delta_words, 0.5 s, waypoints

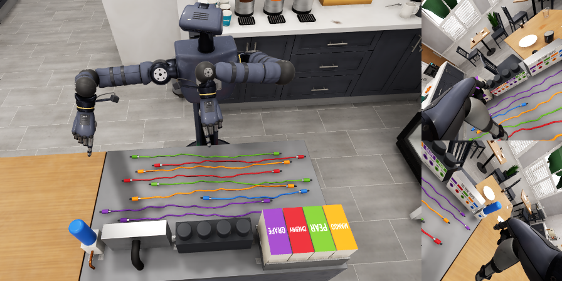R -490 850 667, -26 97 4, 9 7 -99, 72, tips 15 -12 123, 15 106 124, 6 44 75, -10 41 66, -21 39 60. L -28 791 658, 0 100 0, -15 0 99, 72, tips 15 12 123, 15 -106 124, 6 -44 75, -10 -40 66, -22 -39 60. Base. Camera 2052, -1 79 62, 100 2 0

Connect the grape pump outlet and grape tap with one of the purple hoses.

R left 1 down 160 near 37 tipnear 4 tipleft 27t500500500i500500500m500500500r500500500l500500500 L right 0t500500500i500500500m500500500r499500500l500500500 B500500500
